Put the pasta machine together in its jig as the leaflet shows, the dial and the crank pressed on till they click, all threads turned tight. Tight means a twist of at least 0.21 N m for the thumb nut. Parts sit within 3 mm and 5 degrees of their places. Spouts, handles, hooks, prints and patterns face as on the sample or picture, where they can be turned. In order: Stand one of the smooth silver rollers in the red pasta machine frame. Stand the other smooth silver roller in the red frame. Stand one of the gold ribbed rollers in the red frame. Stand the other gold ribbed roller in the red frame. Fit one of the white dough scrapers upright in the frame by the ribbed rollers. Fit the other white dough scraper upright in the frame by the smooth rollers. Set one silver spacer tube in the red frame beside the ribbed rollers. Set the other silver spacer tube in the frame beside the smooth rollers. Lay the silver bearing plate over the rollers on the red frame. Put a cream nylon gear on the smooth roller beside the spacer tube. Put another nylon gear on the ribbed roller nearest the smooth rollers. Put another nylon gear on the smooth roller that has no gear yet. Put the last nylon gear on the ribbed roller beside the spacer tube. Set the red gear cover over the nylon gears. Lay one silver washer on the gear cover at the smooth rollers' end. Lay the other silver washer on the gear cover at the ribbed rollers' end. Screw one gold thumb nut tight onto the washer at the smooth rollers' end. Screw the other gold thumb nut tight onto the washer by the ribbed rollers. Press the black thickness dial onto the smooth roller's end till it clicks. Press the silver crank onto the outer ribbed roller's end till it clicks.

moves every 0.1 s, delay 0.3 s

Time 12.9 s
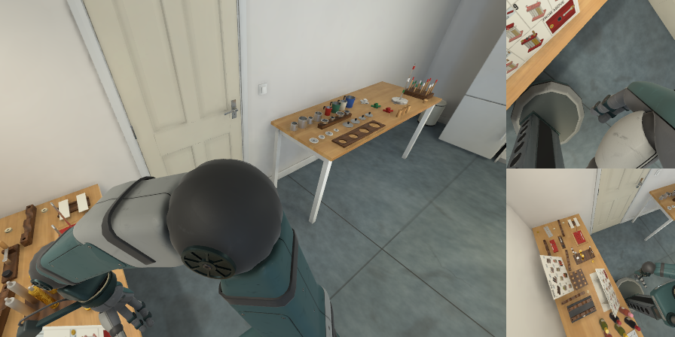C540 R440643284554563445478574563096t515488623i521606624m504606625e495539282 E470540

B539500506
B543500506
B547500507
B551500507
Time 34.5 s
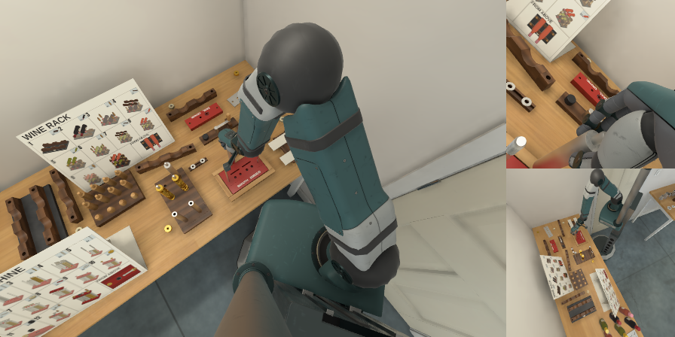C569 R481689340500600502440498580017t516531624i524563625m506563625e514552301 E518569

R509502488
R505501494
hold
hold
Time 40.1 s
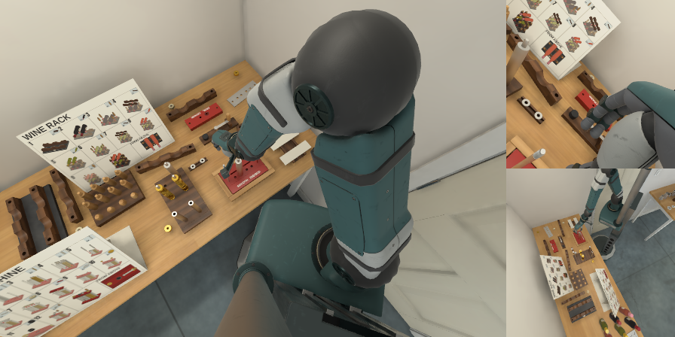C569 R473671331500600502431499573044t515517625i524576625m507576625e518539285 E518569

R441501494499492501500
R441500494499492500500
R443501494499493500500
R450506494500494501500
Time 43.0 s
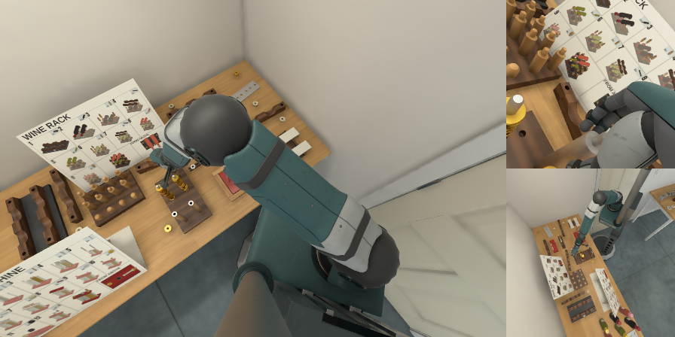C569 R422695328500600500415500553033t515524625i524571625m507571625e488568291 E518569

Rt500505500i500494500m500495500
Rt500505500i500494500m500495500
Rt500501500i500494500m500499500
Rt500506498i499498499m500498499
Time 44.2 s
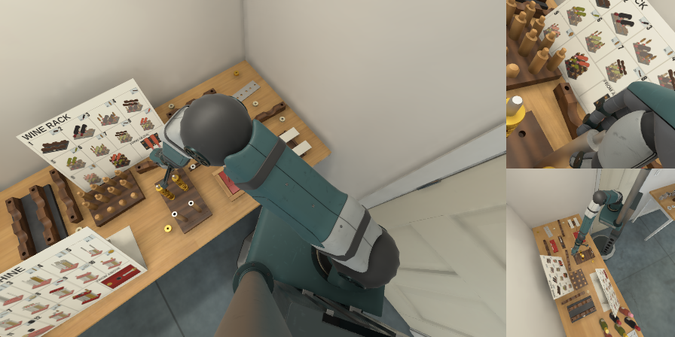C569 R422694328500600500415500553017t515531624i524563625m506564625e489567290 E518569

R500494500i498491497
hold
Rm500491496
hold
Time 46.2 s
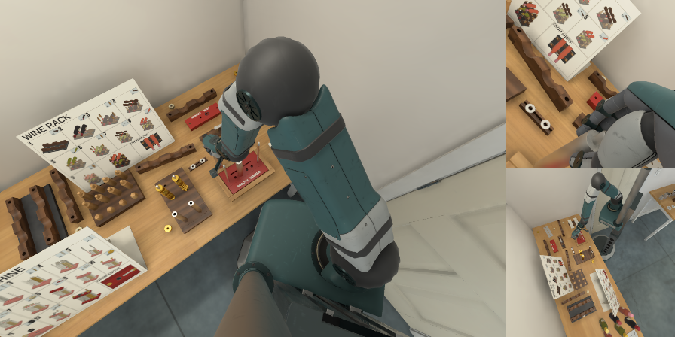C569 R471689337499600502434498575017t515531624i524563625m507564625e509553299 E518569

R516503483
R512503487500500500500
R509503491
R505501496
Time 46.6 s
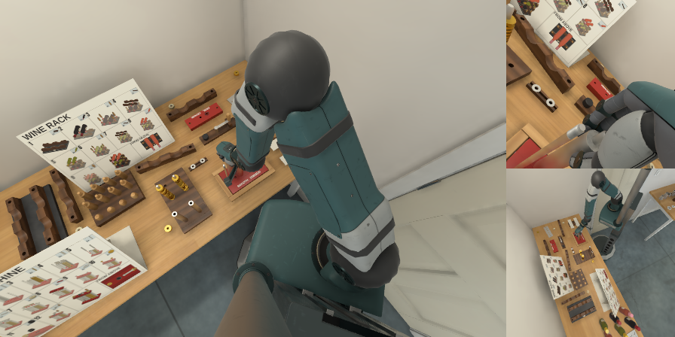C569 R480691330499600502435498576017t515531625i524563625m507564625e511552299 E518569

hold
hold
hold
hold
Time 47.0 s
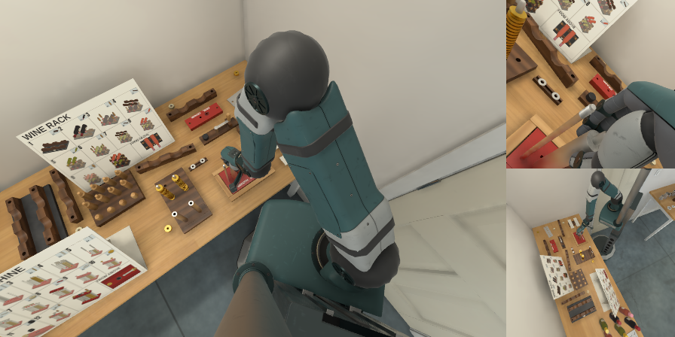C569 R482692328500600502435498576017t515531625i524563625m507564625e511552299 E518569

R501501499
R502503499
R501504499
R500503500
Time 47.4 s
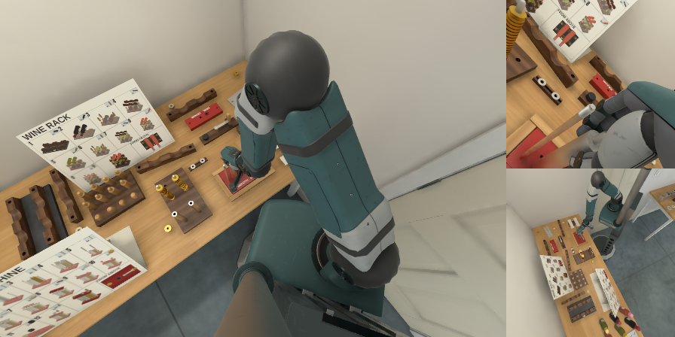C569 R482692328500600502435498576017t515531625i524563625m507564625e510552299 E518569

R500502500
hold
hold
hold
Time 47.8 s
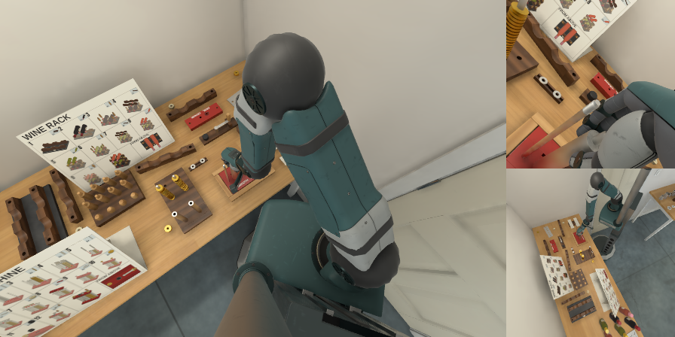C569 R482694328500600502435498576017t515531625i524563625m507564625e510554300 E518569

R501501500
R501502500
R500503500
R500503500
hold
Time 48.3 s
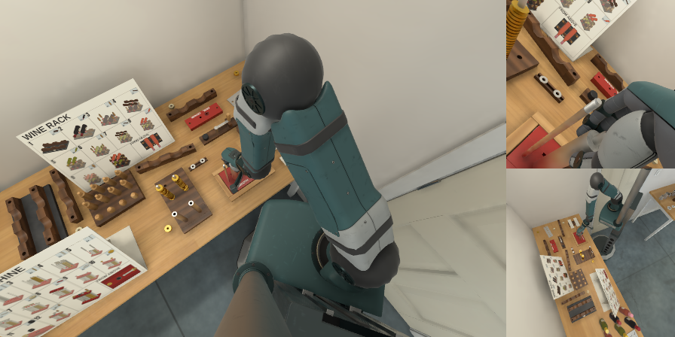C569 R482694328500600502435498576017t515531625i524563625m507564625e509555301 E518569

hold
R501501500t501514496i499494498m499494497
Rt500505499i500498499m500498499
Rt500499500i500501500m500501500
Rt500497500i500503500m500503500
R500501500t500495500i500505500m500505500
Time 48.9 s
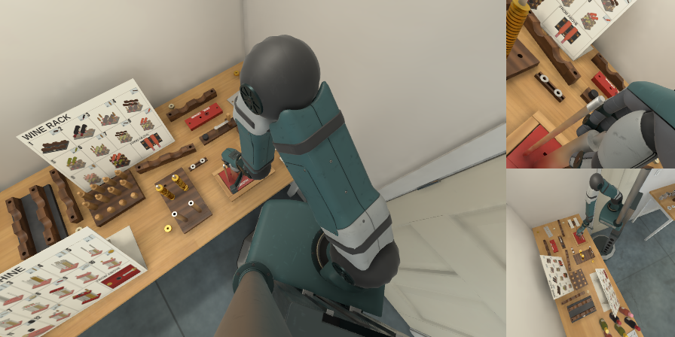C569 R482695328500600502435498576017t515531624i524563625m506564625e509555301 E518569

Rt500489500i499511500m500510500
Rt500492500i499508500m500507500
Ri500504500m500503500
hold
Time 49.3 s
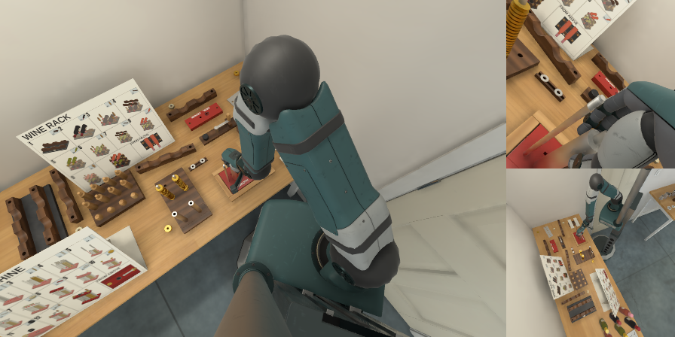C569 R482695328500600502435498576026t515527625i524567625m506568625e509556301 E518569

hold
R500499500
R500492500
R500484499
R501475499
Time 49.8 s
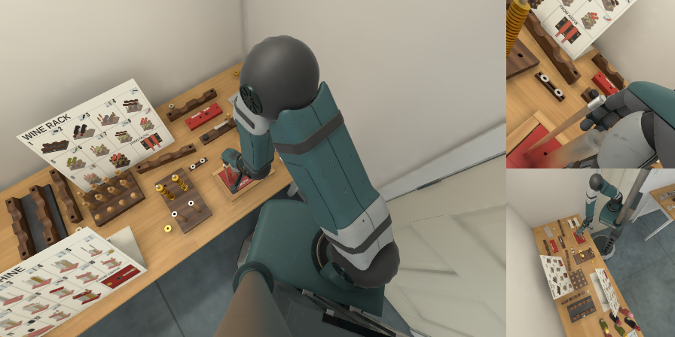C569 R482695328500600502435498576038t515520625i524574625m506573625e509555301 E518569

R501469500
R500471500
R500477500
R500487500
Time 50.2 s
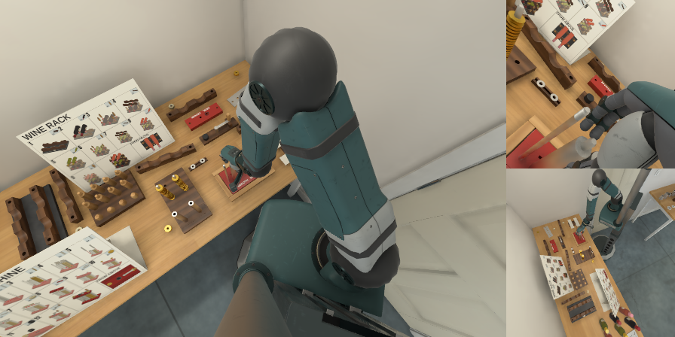C569 R482686328500600502435498576038t515520625i524574625m506573625e514547296 E518569

hold
hold
hold
R498488500t500497500i500503500m500503500
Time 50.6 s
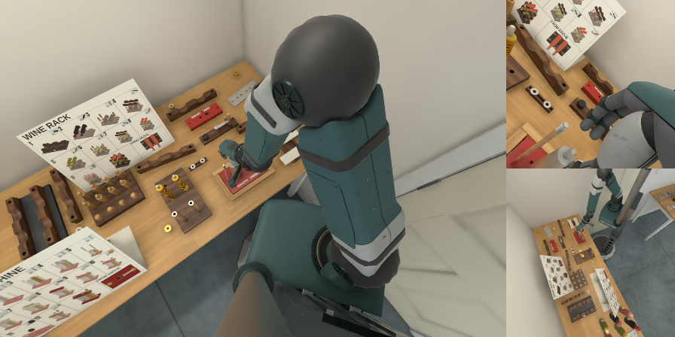C569 R482680328500600502435498576038t515520625i524574625m506573625e518542291 E518569

R493478499500499500500
R481476495500496500500
R468483492500492500500
R455492490500490500500
R448498488499489500500
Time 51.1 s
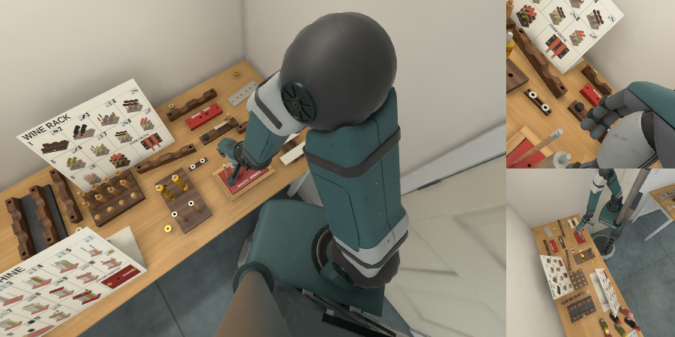C569 R480674327499600502434498575043t515518625i524576625m506576625e520538286 E518569

R444500486499489500500
R443499485499489500500
R443500484499490500500
R445501483499490500500
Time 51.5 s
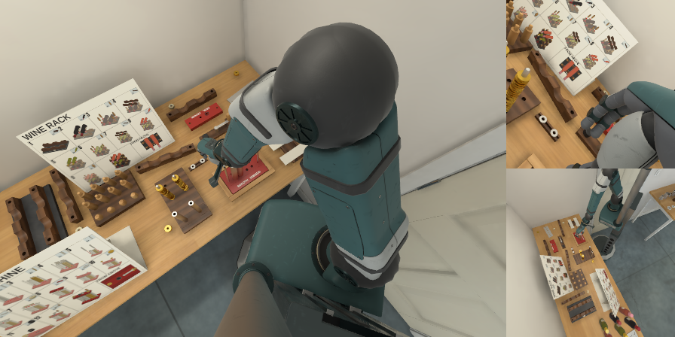C569 R462671324500600501424499565044t515517625i524577625m506576625e514540282 E518569

R452506485500492500500
R461511487500494501500
R475518491500496501500
R488521495
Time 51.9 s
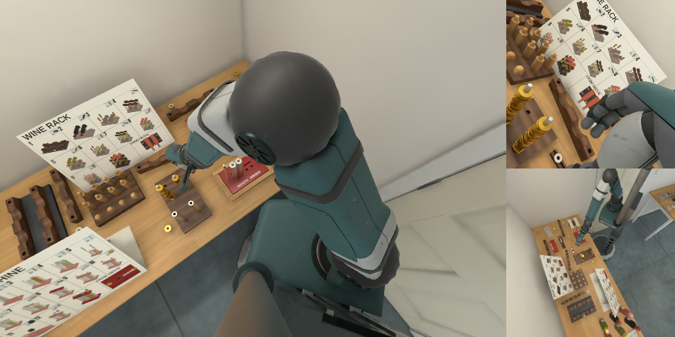C569 R440672318501600500416500554044t515517625i524577625m506576625e504545280 E518569

R497515498
hold
hold
hold
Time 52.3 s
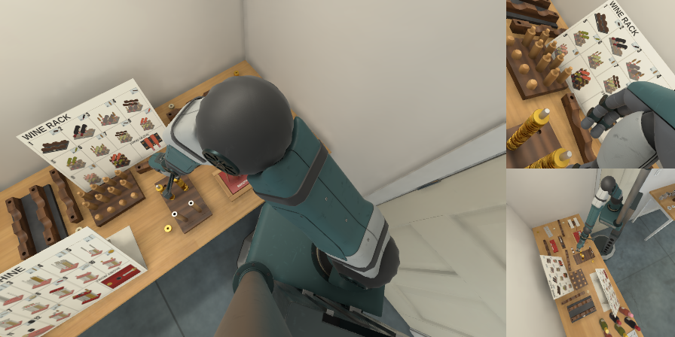C569 R431679315500600500413500549044t515517625i524577625m506576625e497551282 E518569

R500500500
hold
R500502500
R500510501
R500520502
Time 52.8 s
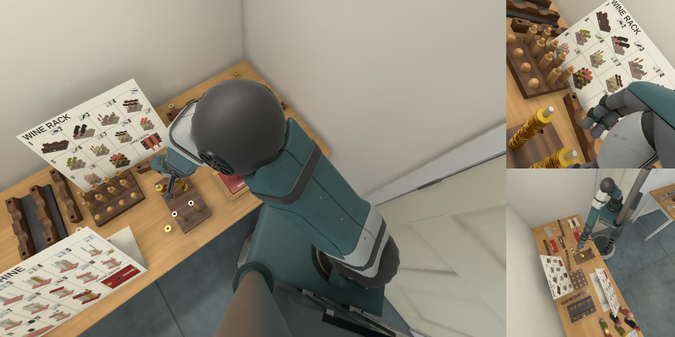C569 R431679315500600500413500549044t515517625i524577625m506576625e497551282 E518569

R500528503
R500530502500501500500
R501526500
R501519500
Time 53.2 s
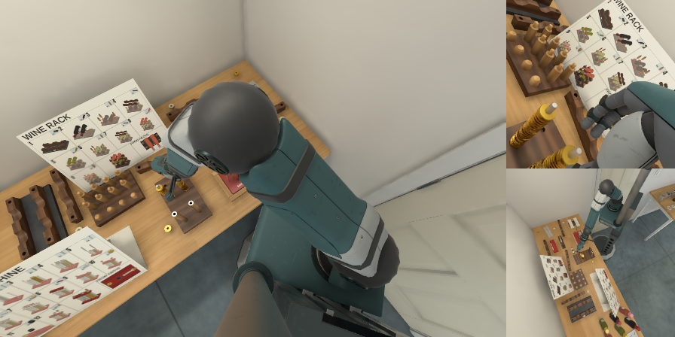C569 R430685316500600500413500550044t515517625i524577625m506576625e493556284 E518569

R501510500
hold
R500500500500500500500
hold
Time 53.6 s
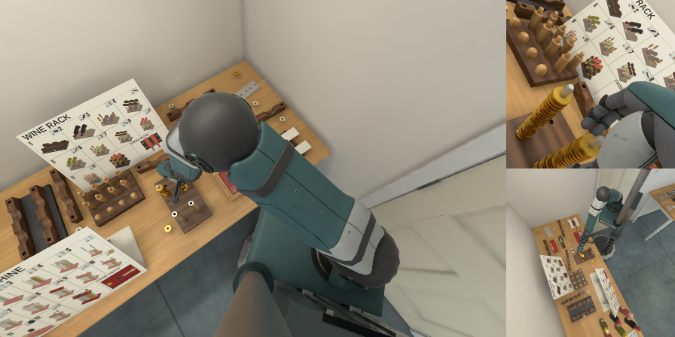C569 R431695316500600500413500550044t515517625i524577625m506576625e489562286 E518569

Rt500506500i500495500m500495500
hold
Rt500506500i500495500m500495500
Rt500505500i500495500m500495500
Rt500505500i500495500m500495500
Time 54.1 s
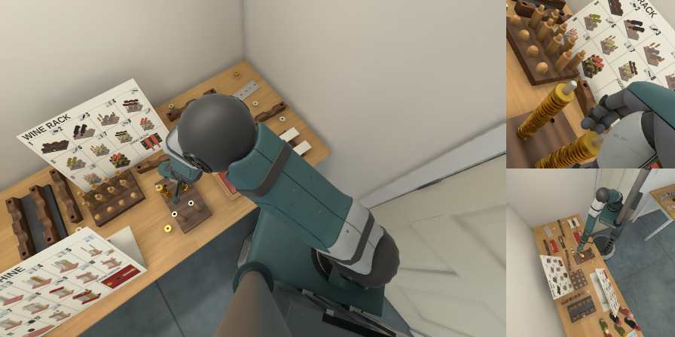C569 R431695316500600500413500550039t515520625i524574625m506574625e489562286 E518569

Rt500505500i500495500m500495500
Rt500505500i500495500m500495500
Rt500505500i500495500m500495500
Rt500500499i500495500m500495500
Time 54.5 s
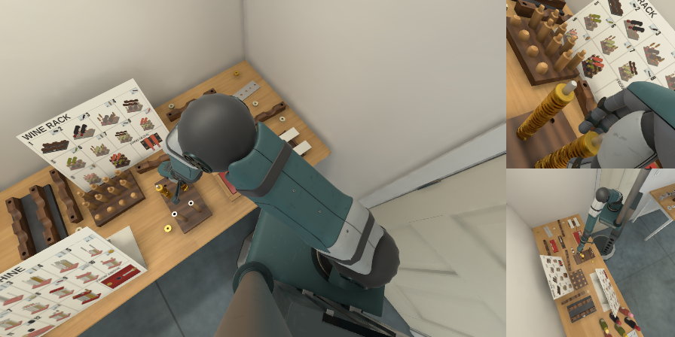C569 R431695316500600500413500550026t515527625i524568625m506567625e489562286 E518569

Ri500495500m500500499
Rt500507498i499499499m500498499
Rt501515497i499498499m500496498
R501499500t502516496i499497498m500494498
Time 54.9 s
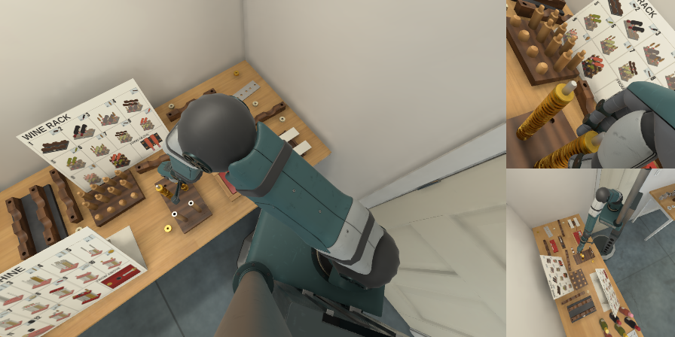C569 R431695316500600500413500550020t515527625i524562626m506563626e489562286 E518569

R501496500t501513497i499495499
R500491500i499494498
R500485500t501513496i499493498m499493497
R500483500t501515496m499492497
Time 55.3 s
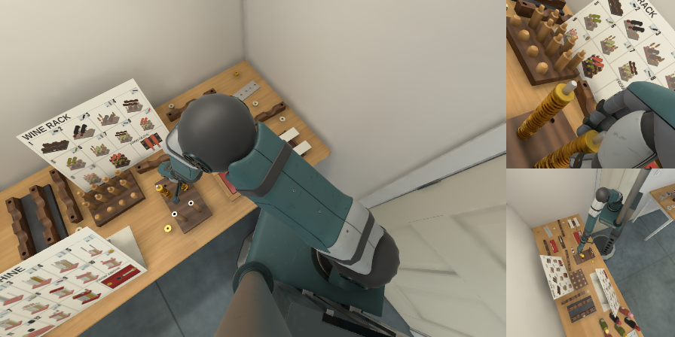C569 R431695316500600500413500550018t515531624i524563625m507564625e490562286 E518569

R500487500t501516495i498492498m499491497
Rt501517495
R500498500t501516495m500490496
hold
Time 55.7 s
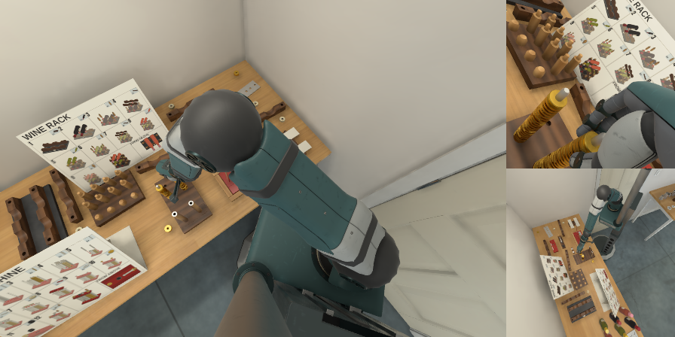C569 R431690316500600500413500550017t515531624i524562625m506564625e492558285 E518569

hold
R505492503500501500500
R511486507500502500500
R521488515500505500500
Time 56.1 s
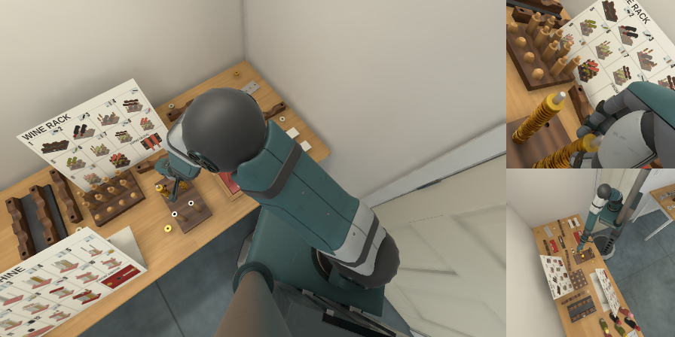C569 R431689316500600500413500550016t515532624i524561625m506564626e492558285 E518569

R530496521500507500500
R539501529500509500500
R545501533500511500500
R549501534500512500500
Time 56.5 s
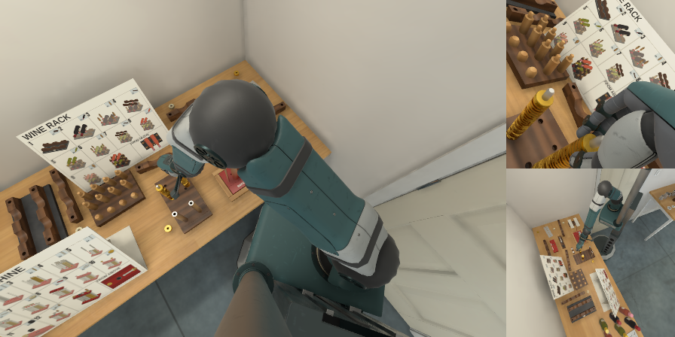C569 R436685320500600500416500554016t515532624i524561625m506564626e497554287 E518569

R551501534501512500500
R551501533501513500500
R552501533500513500500
R553501532500513499500
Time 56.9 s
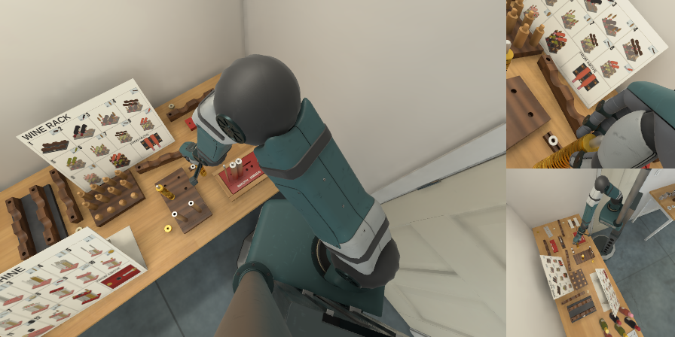C569 R454686332500600500426500567016t515532624i524561625m506564626e505552294 E518569

R553502530500513499500t500516495
R550502525500512500500
R546502517501511500500
R538502502501507500500
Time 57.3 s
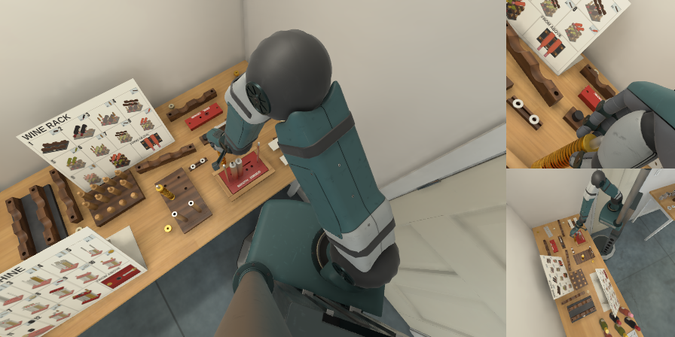C569 R475687345500600501439500580016t515532624i524561625m506564626e515551301 E518569

R531503488500504499500
R523504481500502499500
R518503481
R513503484500501500500
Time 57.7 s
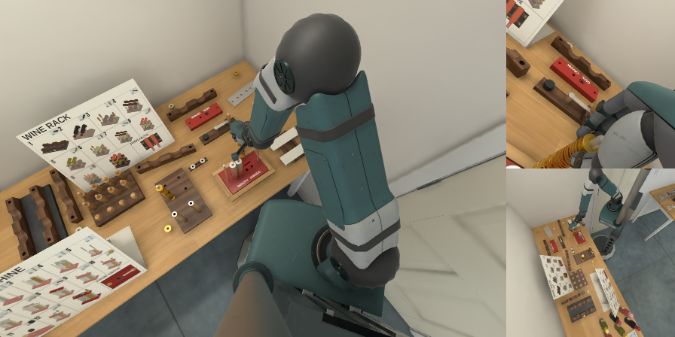C569 R492688349500600501450499587016t515532624i524561625m506564626e521551304 E518569

R509502489
R504501494
hold
Rt499515495i499494498m500489495
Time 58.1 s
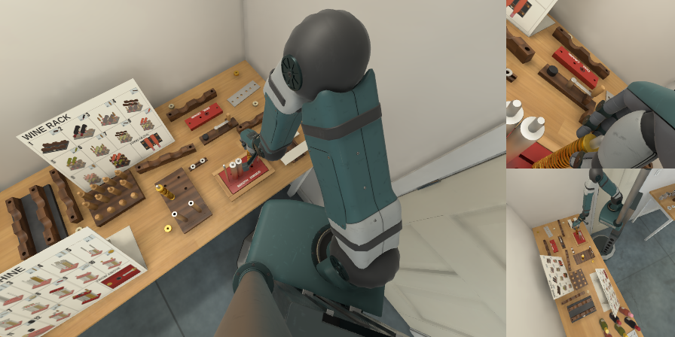C569 R498690342500600501452499588016t515532624i524561625m506564626e522551305 E518569

hold
hold
R501501500
R501503499
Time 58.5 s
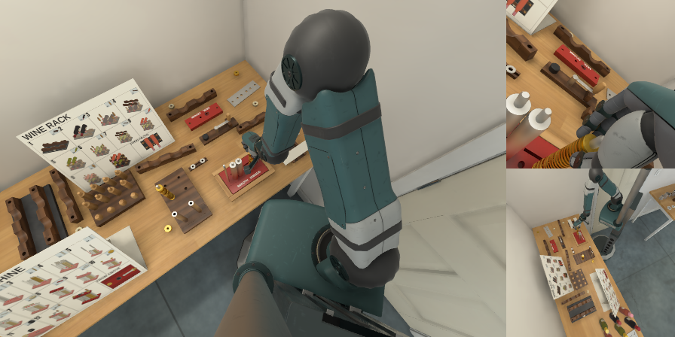C569 R499690341500600501452499588016t515531624i524561625m506564626e522551305 E518569

R501504499
R501504499
hold
hold
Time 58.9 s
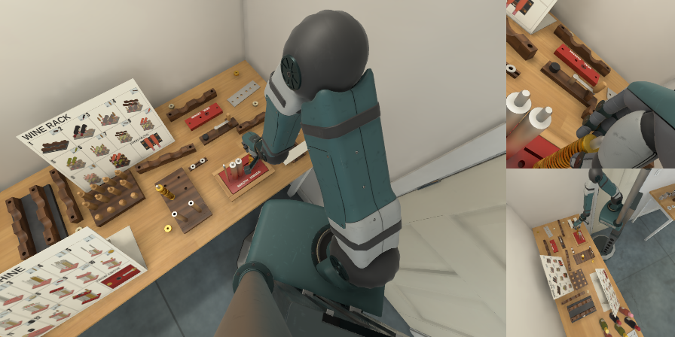C569 R499691341500600501452499588016t514531624i524561625m506564625e522551306 E518569

R500502500
R500500499
R501499499
R501498500
hold
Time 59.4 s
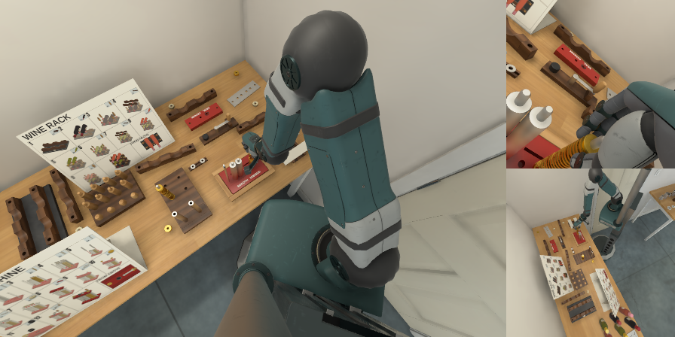C569 R499691341500600501452499588016t514531624i524561625m506564625e522551306 E518569

hold
hold
hold
hold
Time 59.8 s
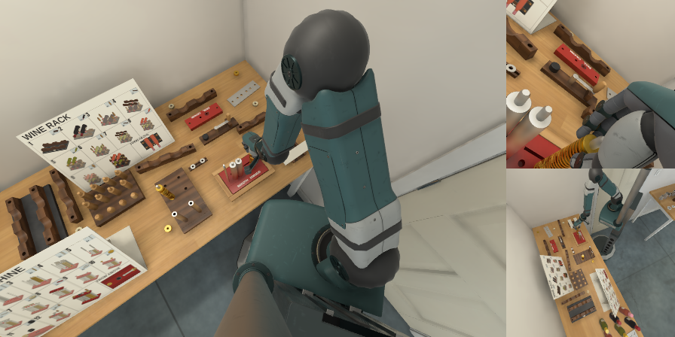C569 R499691340501600501452499588016t514531624i524561625m506564625e522551305 E518569

R499500499
R499502498
R499503498
R500504498
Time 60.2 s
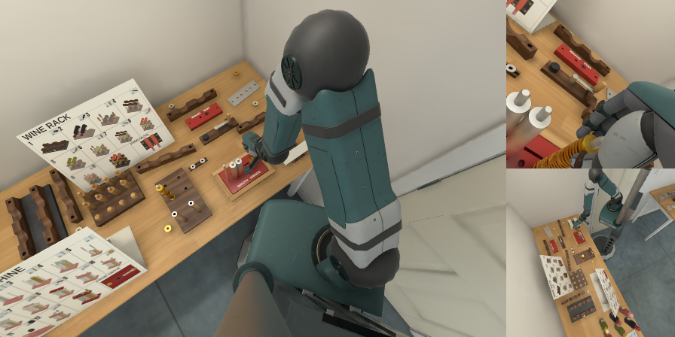C569 R499691340501600501452499588016t514531624i524561625m506564625e522551305 E518569

hold
hold
R500502500
R500500500
R500499499
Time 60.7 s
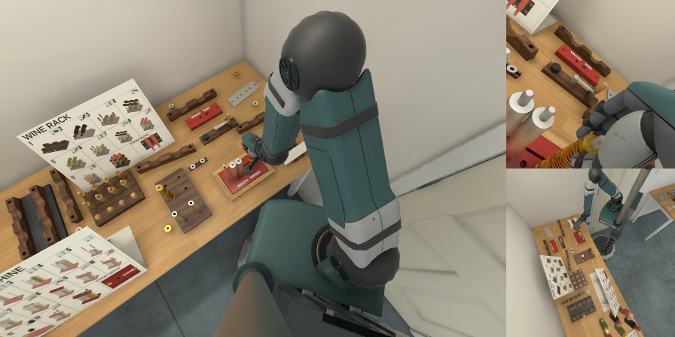C569 R499691340500600501452499588016t514531624i524561625m506564625e521551306 E518569

R501498499
hold
R500498500
hold
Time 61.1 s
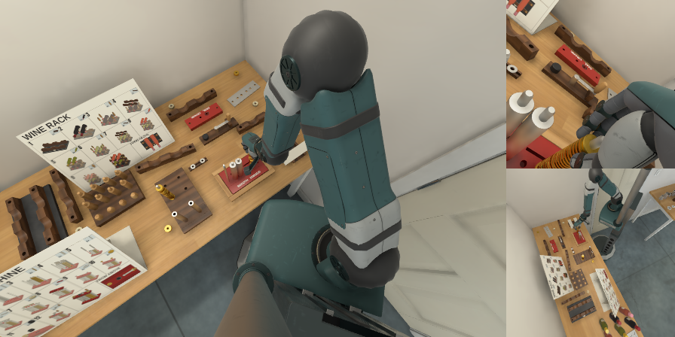C569 R499691340500600501452499588016t514531624i524561625m506564625e522551305 E518569

hold
hold
R501501501
R501502501
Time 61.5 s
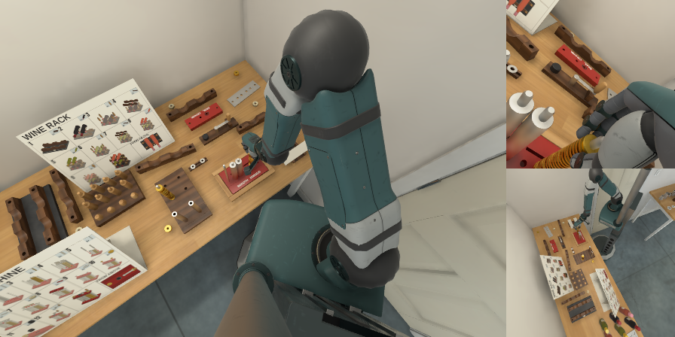C569 R499690340500600501452499588016t514531624i524561625m506564625e522551305 E518569

R501503500
R501503500
hold
hold
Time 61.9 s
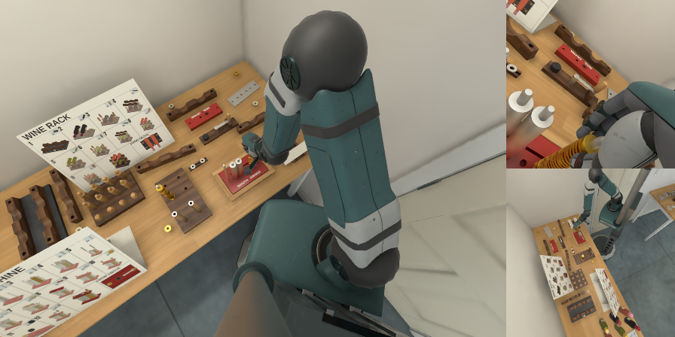C569 R499691340500600501452499588016t514531624i524561625m506564625e522552306 E518569

hold
R500501500
R500502500
R500503500
R501503499
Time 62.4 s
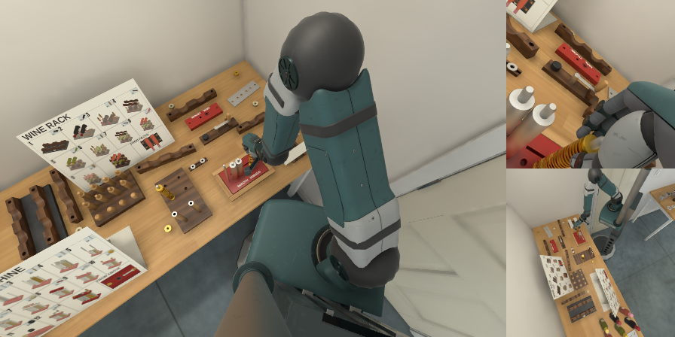C569 R499692340500600501452499588016t514531624i524561625m506564625e521552306 E518569

R501502499
hold
hold
R500502500t501512497i499496499m500492497
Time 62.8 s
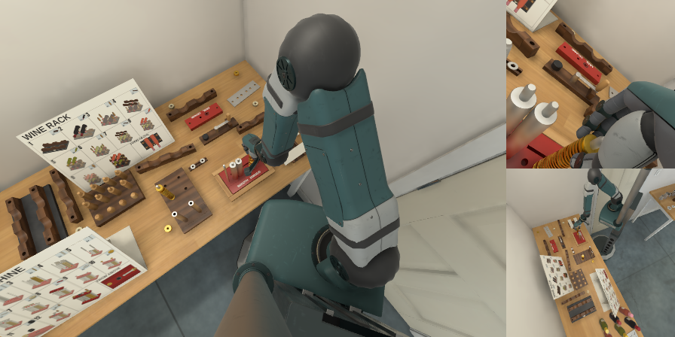C569 R499693340500600501452499588016t514531624i524561625m506564625e521553307 E518569

Rt500504499i500499500m500497499
Rt500499500i500501500m500501500
Rt500497500i500503500m500503500
Rt500495500i500505500m500505500
Rt500490500i500512500m500510500
